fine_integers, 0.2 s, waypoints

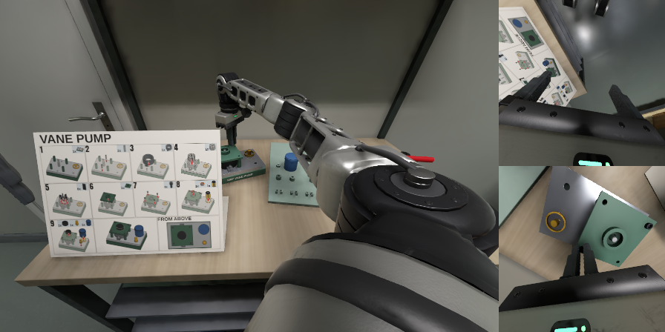R 522 -510 111, -2 1 -100, -10 99 1, 8. L 402 39 288, 0 0 -100, 0 100 0, 110. Base. Head -52 36. Camera 93 -69 438, 50 -64 -59, -79 -62 0
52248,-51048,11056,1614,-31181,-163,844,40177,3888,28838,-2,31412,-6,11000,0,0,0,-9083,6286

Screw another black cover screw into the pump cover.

52246,-51051,10956,1598,-31196,-178,0,40209,3860,28818,-2,31417,-6,11000,4,2,5,-9070,6285
